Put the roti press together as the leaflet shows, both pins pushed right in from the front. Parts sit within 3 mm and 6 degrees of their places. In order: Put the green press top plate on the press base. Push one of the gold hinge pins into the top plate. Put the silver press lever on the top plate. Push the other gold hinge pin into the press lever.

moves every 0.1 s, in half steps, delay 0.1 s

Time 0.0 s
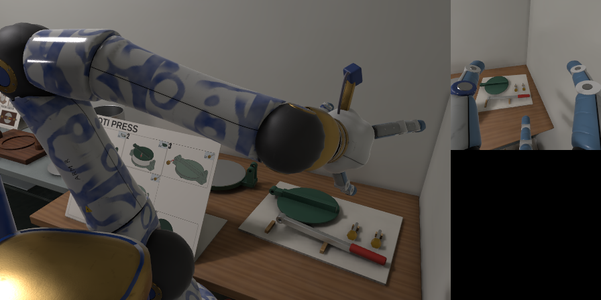C526 R551561385562533571557543430143t500418647i571541647m429541647e436528366

hold
R500494500
R500484500e500484500
R500468500e500466500
R500456500e500456500
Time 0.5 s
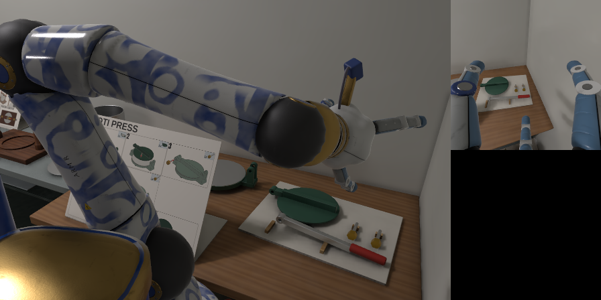C526 R551557385562533571557543430143t500418647i571541647m429541647e436524366

R500448500e498458501
R500450500e500458500
R500456500e500458500
R500456500e500458500
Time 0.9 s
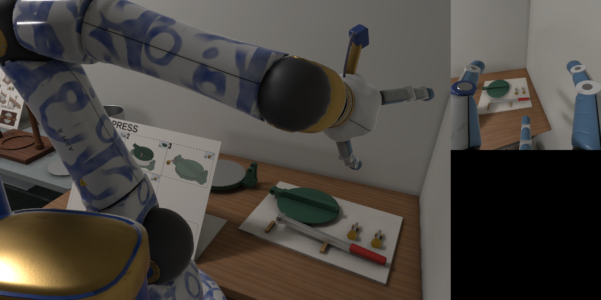C526 R551548385562533571557543430143t500418647i571541647m429541647e436518366

R500458500e500460500
R500460500e502458499
R500462500e502458499
R500466500e502458499
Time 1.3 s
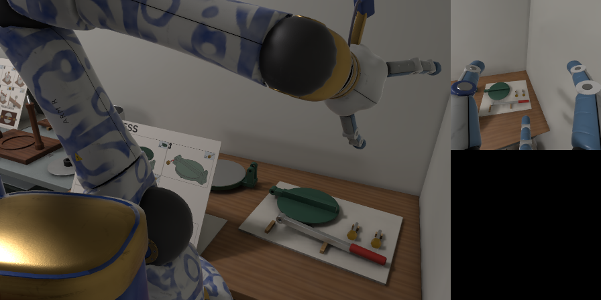C526 R551538385562533571557543430143t500418647i571541647m429541647e436506366

R500478500e502464499
hold
hold
hold
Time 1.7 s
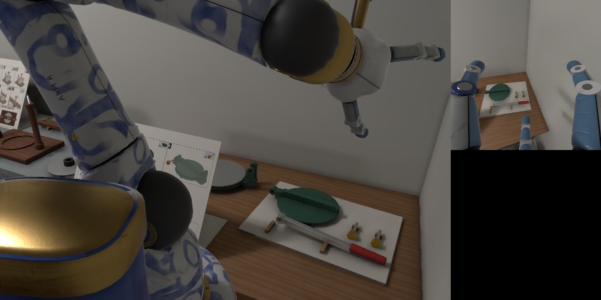C526 R551535385562533571557543430143t500418647i571541647m429541647e436501366

hold
hold
B501503500
B505513500
R498498501 B511526500
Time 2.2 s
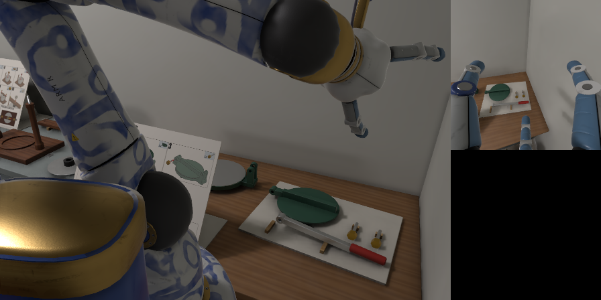C526 R551535386562533571557543430143t500418647i571541647m429541647e434502367

B516537499
B517541499
B514536500
B510525500
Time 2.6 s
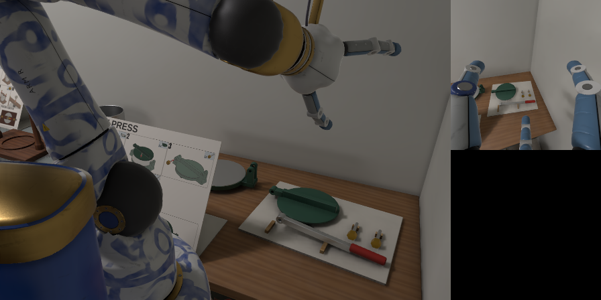C526 R535535395563533571557543430143t500418647i571541647m429541647e419502376

hold
hold
hold
hold
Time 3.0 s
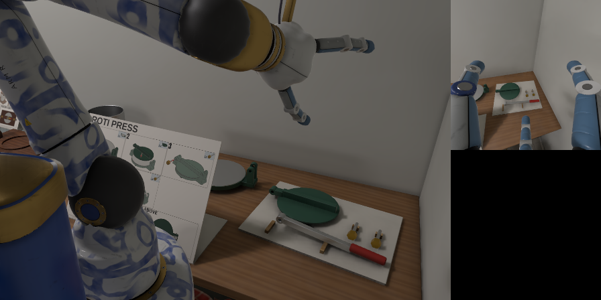C526 R532535396563533571556543430143t500418647i571541647m429541647e417502378

hold
hold
hold
hold
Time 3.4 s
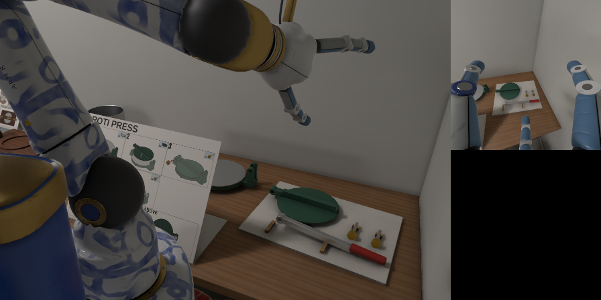C526 R532535397563533571556543430143t500418647i571541647m429541647e417502378

R511512509491492501500t500504500i497498500m503498500
R526526516481484501500t500509500i492495500m508495500
R544542528470472502500t500512500i490494500m510494500
R552556540458462502500t500510500i491495500m509495500
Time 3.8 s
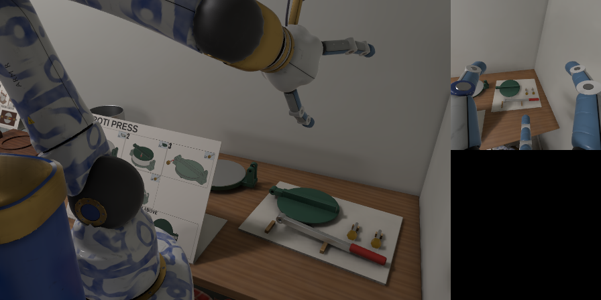C526 R534538399558538572560539430139t500423647i567538647m433538647e421499376

R557568548454458500500t500507500i491495500m509495500
R560576556453454498500t500505500i491495500m509495500
R558578560455452495500t500505500i491495500m509495500
R554582565457450493500t500506500i491495500m509495500
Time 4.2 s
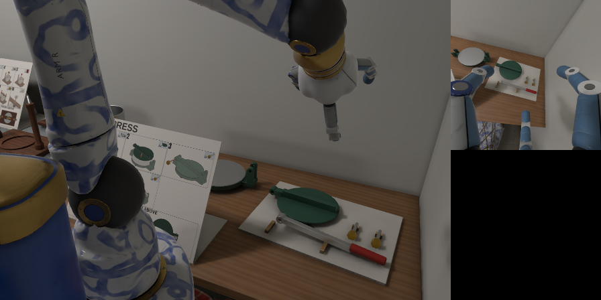C526 R546553409535563569581518443113t500434647i555532647m445532647e445494373

R549586571460448491500t500507500i491495500m509495500
R544586574462448490500t500508500i491495500m509495500
R538584573465450488500t500508500i490494500m510494500
R532588578467450487500t500508500i490494500m510494500
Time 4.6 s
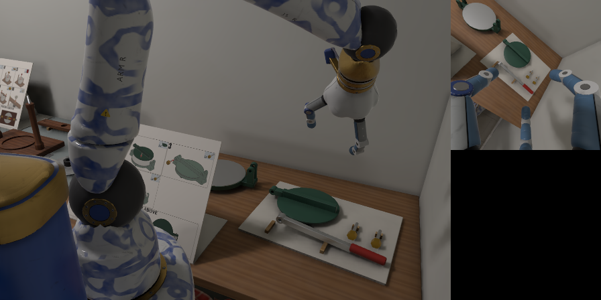C526 R557574425512583554598498481088t500444647i543525647m457525647e477498376

R527590581468450485500t500508500i490494500m510494500
R521588583471450486500t500508500i489494500m511494500e581544547
R515588582474450487500t500511500i489494500m511494500
R511590583475450485500t500512499i490494499m510494499
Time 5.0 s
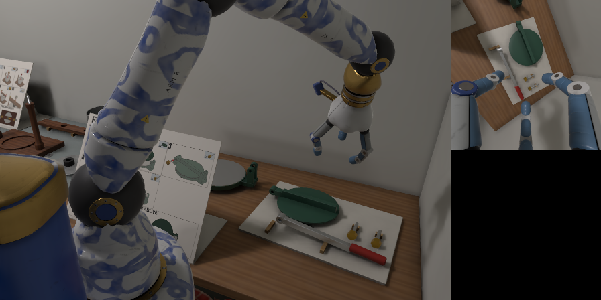C526 R562594442502593537597489521062t500454647i531518647m469518647e495508387

R502590584478450486500t500513499i495497499m505497499
R496588583481452486500t500513500i497498500m503498500
R491590582483452485500t500502500i496498499m504498499
R486590582483452485500t500508497i485492494m515492494
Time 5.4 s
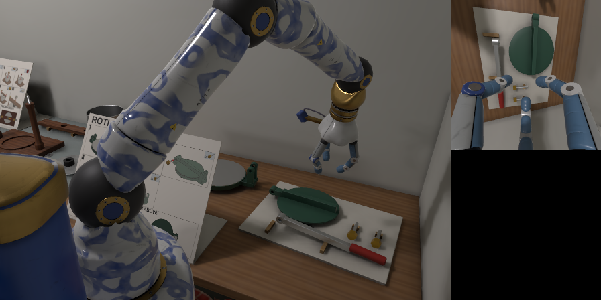C526 R563614460500598521581487557041t500470647i524514647m476514647e505521403

R483584575484456487500t500504500i499500500m501500500
R482576566487460487500t500507498i495497498m505497498
R486558551490470490500t500498502i507504503m493504503
R492538535495480493500t500499501
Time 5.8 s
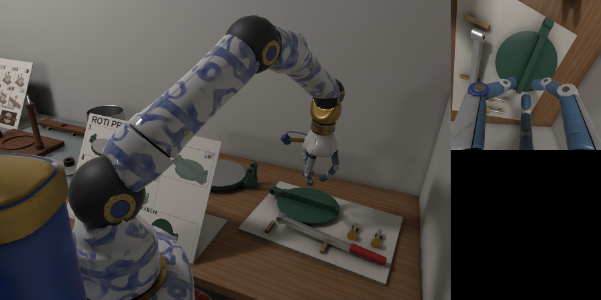C526 R560631474503599511560489580028t500475645i517510645m483510645e507532415

R494518516498490497500
hold
R500498500
hold
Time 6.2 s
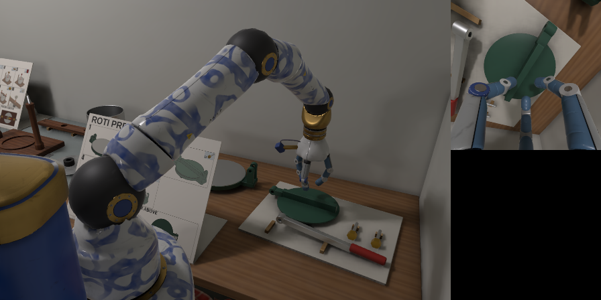C526 R558636478505600509552490585036t500474646i522513647m478513647e507536419

R500502500
R500516500
R501530497
R501542497502500499500
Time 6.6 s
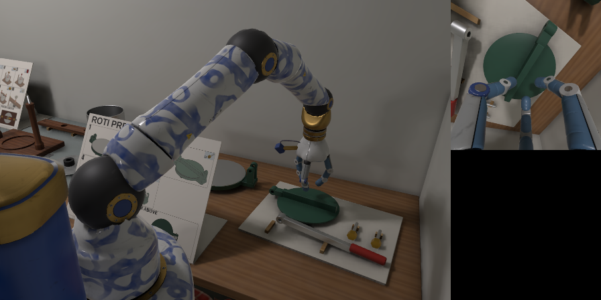C526 R558637478505599509552490585036t500474646i522513647m478513647e508537419

R499546498t500502500i498498500m502498500
R500540500t500505500i496497500m504497500
R500532500m504497500
R500518500t500505500i496498500m504497500
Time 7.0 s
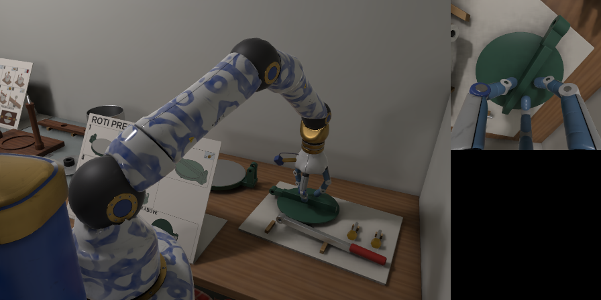C526 R558647478505599509552489585030t500477646i520511647m480511647e510542421

Rt500505500i495497500m505497500
Rt500505500m505497500
Rt500499500i495497500m505497500
Ri495496499m506496499
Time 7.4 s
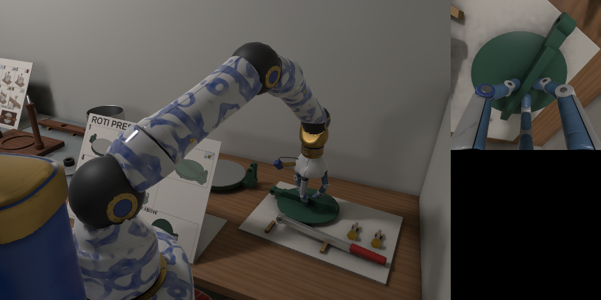C526 R558649478506599509552489585023t500481647i516510647m484510647e510542421

Rt500499500i494496499m506495499
Ri494495499m506495499
Ri494495499m506495499
Ri494495499m507494499
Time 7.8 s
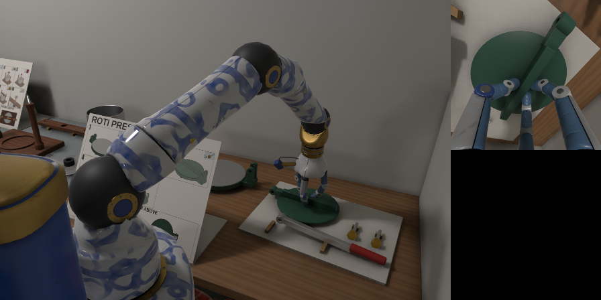C526 R559649479506599510552489585018t500479647i512509648m488509648e510542421

Ri493494498m507494498
Ri493494498m507494498
Rt500507497i492493495m509492494
Rt500517492i481487486m520486485
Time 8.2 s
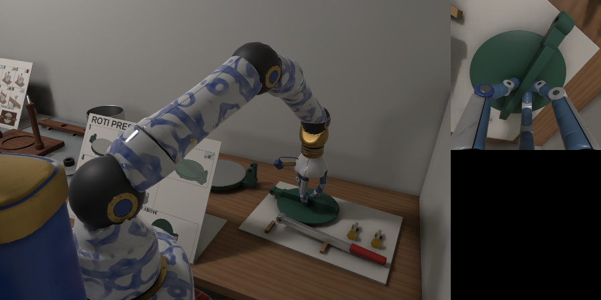C526 R559649479506599510552489585013t500479647i508507648m492507649e510542421

Rt500525486i472481475m529481474
Rt500527485i471480473m530479472
Rm529480473
R501496497
R501484497
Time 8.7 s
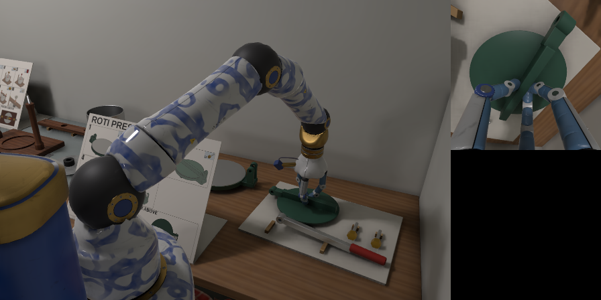C526 R558649478506599509552489585009t500481646i506507646m495507647e510543421

R499468498t500525486
R500444500
R500428500
R500418500
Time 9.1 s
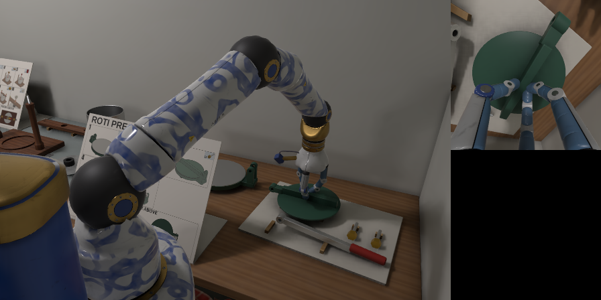C526 R558643478506599509552489585008t500480647i505506646m496506646e509539420

R500422500
R499460498t500515491i472488477m528487476
R500478500
R500488500t500496505i498502502m501502502
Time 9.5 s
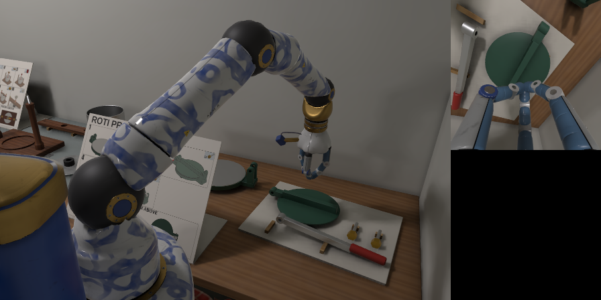C526 R559629478506599510552489585000t500490642i505500644m496500645e506532417

hold
Rt500498503
Rt500502500i501503499m499503499
R499506498t500497500i508506499m492506499
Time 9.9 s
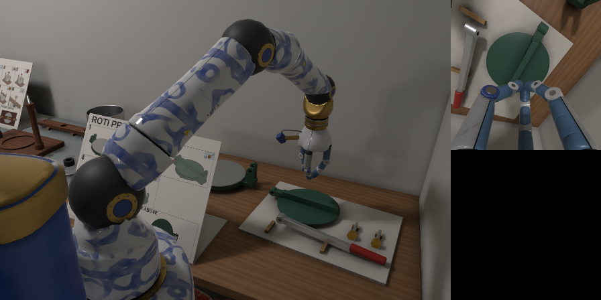C526 R558629478506599509552489585002t500487647i507502648m493502648e506532417

R499516498t500491500i512509499m488509499
R501522497t500486500i514509500m486509500
R499522498t500490500
R498522497
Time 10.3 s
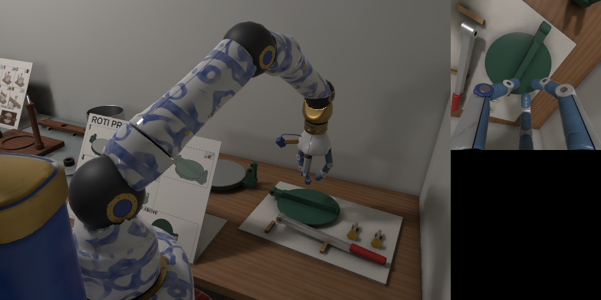C526 R558633478505599509552489585031t500475646i520512646m480512647e506534418

R499522498
R501522497
R501522497
R501524497
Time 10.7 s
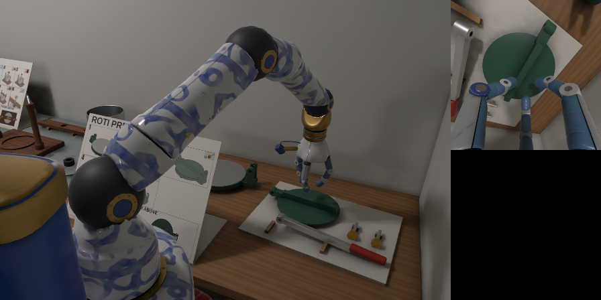C526 R558638477506599509552489585036t500474647i522513647m478513647e507536419

R499524498
R499530498
R499536498t500501500i499499500m501499500
R499538498t500505500i496498500m505497500
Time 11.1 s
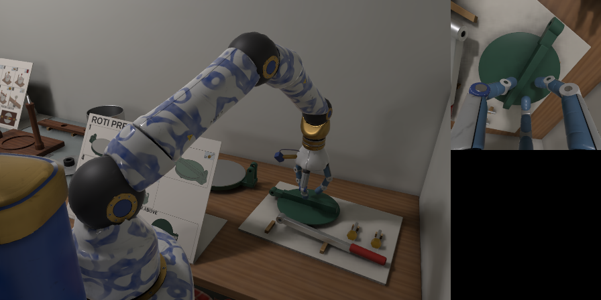C526 R558645477505599509552489585036t500474647i522513647m478513647e509539420

R500534500
R500524500t500505500i496498500m505497500
Rt500505500i496497500m505497500
Rt500505500i496497500m505496499
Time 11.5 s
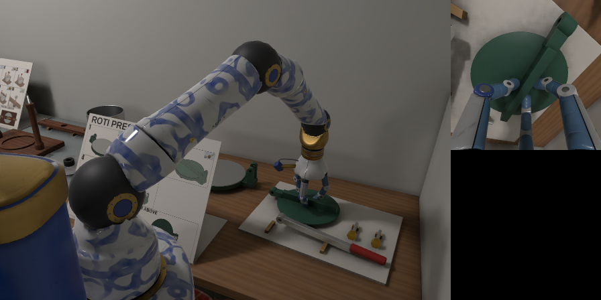C526 R558650477506599509552489585025t500480647i518511647m483511647e510542421

Rt500499500i495497500m506496499
Rt500499500i495496499m506495499
Ri494496499m506495499
Ri494495499m506495499
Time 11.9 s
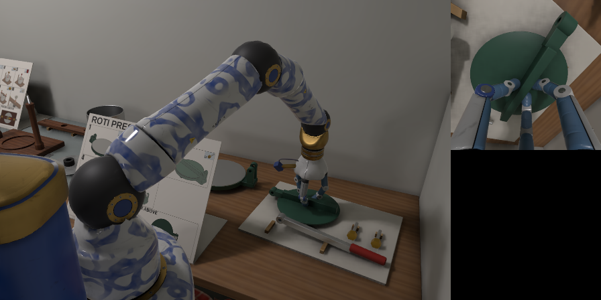C526 R558650477506599509552489585020t500480647i514510648m487509648e510542421

Rm506494499
Ri494495499m507494499
Ri494494499m507493498
Ri493494499m507493498
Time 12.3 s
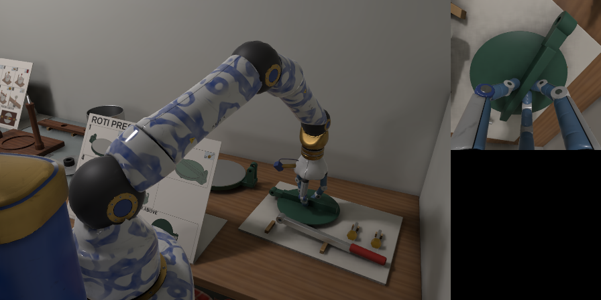C526 R558649477506599510552489585016t500480647i511509649m491508649e510542421

Ri493493498
Rt500509497i489491493m513490492
Rt500518491i478485482m523483481
Rt500526485i470480471m531478470
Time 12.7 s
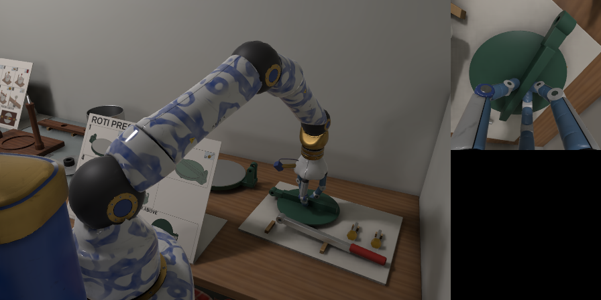C526 R558650477506599509552489585010t500480647i506507648m495507648e510542421

Rt500526485m530478470
Rm530478471
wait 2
R499492498
R499484498
R500470500
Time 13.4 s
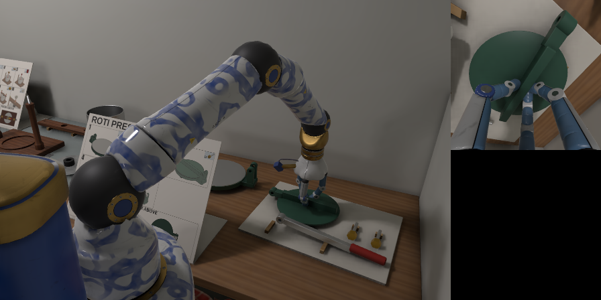C526 R558650477505599509552490585008t500481646i505507647m495507647e510542421

R500458500
R499440498i472481474
R499430498
R500430500t500527485
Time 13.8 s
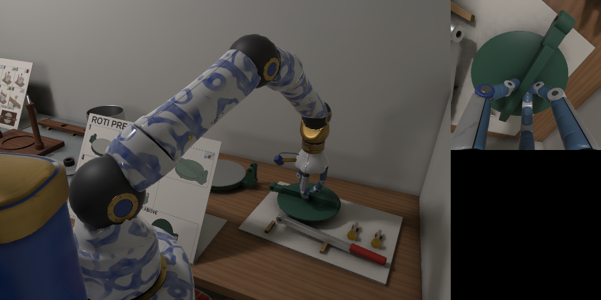C526 R558641477506599510552489585008t500480647i505506646m495506647e507536419

R500436500
R500446500498500501500
R499460498
R499476498
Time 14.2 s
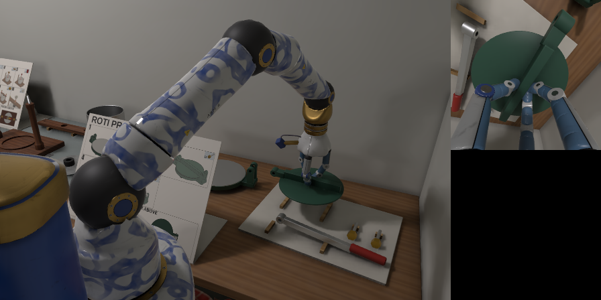C526 R558631477505599509552489585008t500480647i505506646m495506647e506532417

hold
hold
R488492508
R474490515502498499500
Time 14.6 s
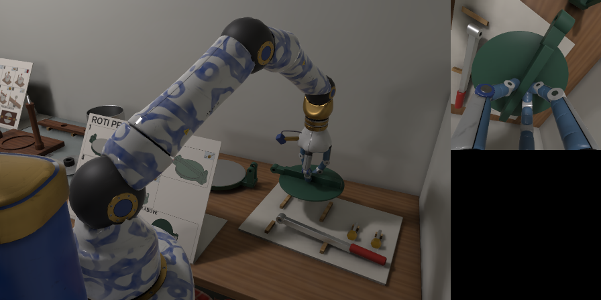C526 R558629477505599509552490585008t500480647i505506646m495506647e505531417

R461490524502496499500
R451492531
R441492541502496499500
R430492546503494501500
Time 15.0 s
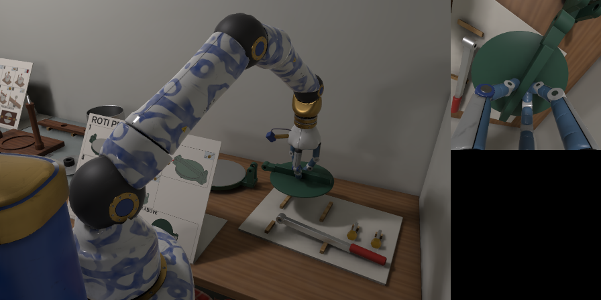C526 R549629483506599510550488586008t500480647i505506646m495506647e500529420

R425490549503496501500
R423492550503496501500
R423492550503494501500
R421490552502494499500
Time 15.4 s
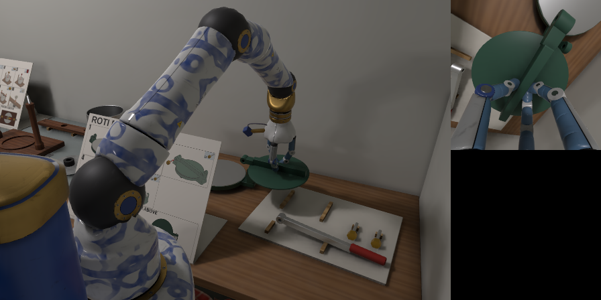C526 R533629495506599513547486587008t500480647i505506646m495506647e493528426

R421490552502494499500
R421490552504494499500
R423492550
R421492552503496501500
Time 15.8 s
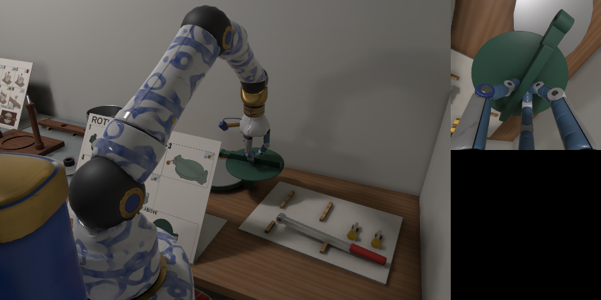C526 R518629505506599514543484589008t500480647i506506646m495506647e486528430

R423492553503494501500
R423492550504494499500
R435496543504494499500m530480472
R444506536
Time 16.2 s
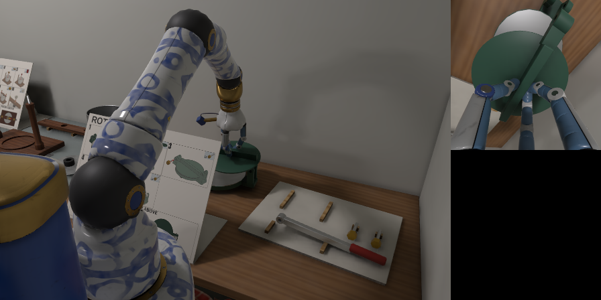C526 R499629518506598517539482590008t500480647i506506646m495506647e477531437

R463518523
R479526512502498499500
R492524503
R499516498
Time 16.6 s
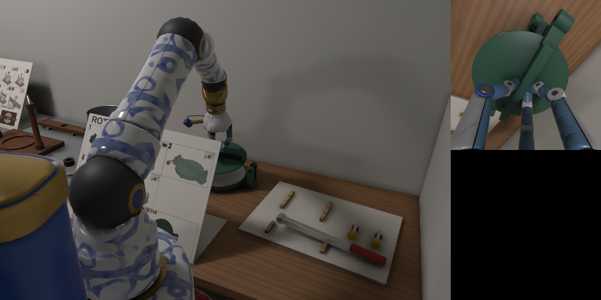C526 R492635523506598518538481591008t500480647i506505646m496506647e474536441

R501506497
hold
hold
hold
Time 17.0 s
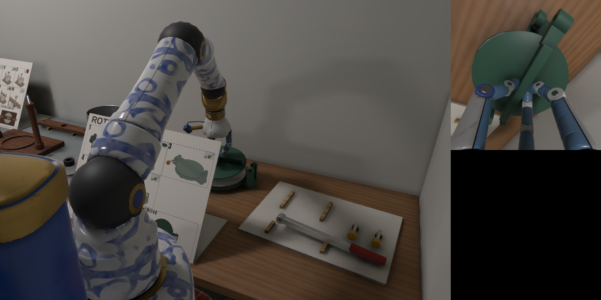C526 R492638523506598518538481591008t500480647i506505646m496506647e475536442

hold
hold
R498490497
R498488497
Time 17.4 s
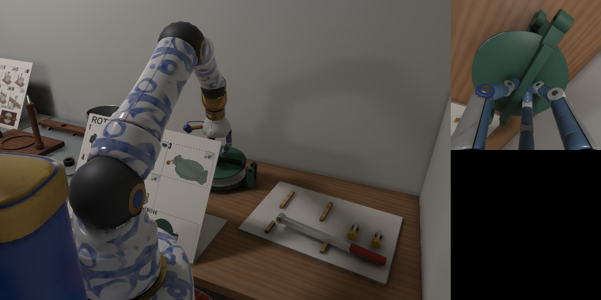C526 R492638523506598518538481591008t500480647i506505646m496506647e474536442

hold
R501490497
hold
hold
R502498496498502501500
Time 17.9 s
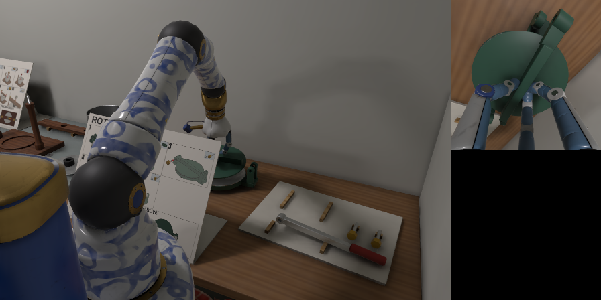C526 R492637523506598518538481591008t500480647i506505646m496506647e474536442

R505504497498504501500
R503504493
R496502491500502500500
R495500489e508498497
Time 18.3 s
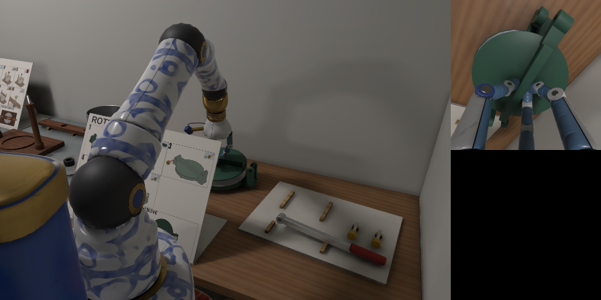C526 R493640522506598518539482590008t500480647i506505646m496506647e475537442

R497498492498500501500e510502500
R501500497492500503500
R502504503485500506500
R505508507481500508500
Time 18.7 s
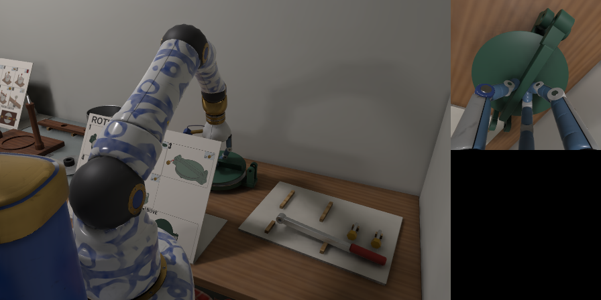C526 R492642521504599513540486591008t500480647i506506646m496506647e476541444

R505508507481500508500
R502508503489500505500
R500510500
hold
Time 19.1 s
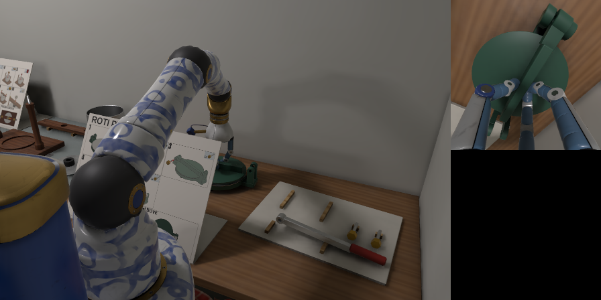C526 R493646522500600503540498592008t500480647i506506646m496506647e478550448

R501494497
R499492498
hold
hold
hold
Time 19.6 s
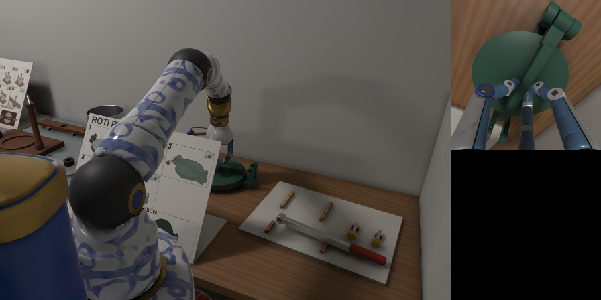C526 R493647522500600503540497591008t500480647i506506646m496506647e478550448

R499498498t500514494i484490489m517489488
Rt500499500i499500500m501500500
Ri501500500m499500500
Rt500499500i501500500m499500500
Rt500499499i501500499m499500499
Rt500498499i502500499m498500499
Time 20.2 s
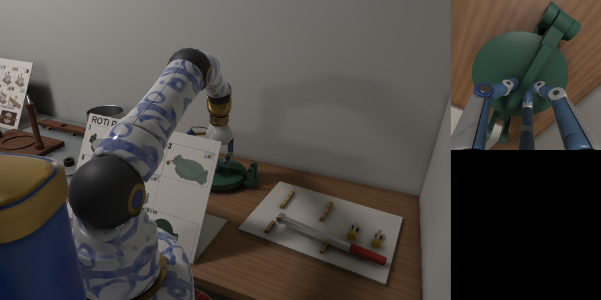C526 R493646522500600503540497591014t500477647i508508647m493508648e478550448

Rt500492499i512505499m488504498
Rt500494500i515506499m483506498
Rt500498500i512504500m483505498
Rt500502500i504501500m493502500
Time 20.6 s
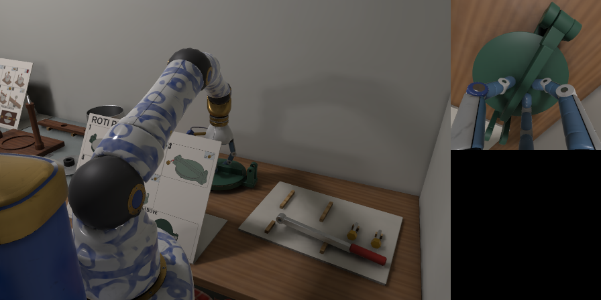C526 R493646522500600503540497591035t500471647i520512646m479512646e478550448

Rt500504500m500500501
Rt500504500m503499501
Rt500504500
Rt500502500
